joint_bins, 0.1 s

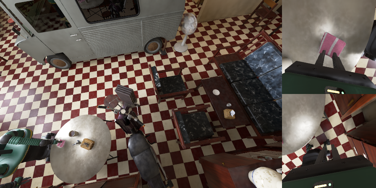R joints 33 11 24 120 -6 50 -5, 404 -265 797, 0 0 -100, -1 -100 0, 20. L joints -6 42 1 102 -3 35 -76, 506 148 645, 1 1 -100, -100 -9 -2, 29. Torso joints 433. Base. Camera 1788 309 2235, -9 39 -92, 99 8 -6

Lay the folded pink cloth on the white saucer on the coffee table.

128 128 128 128 128 128 128 47 122 127 123 128 131 129 142 68 128 128 128 128
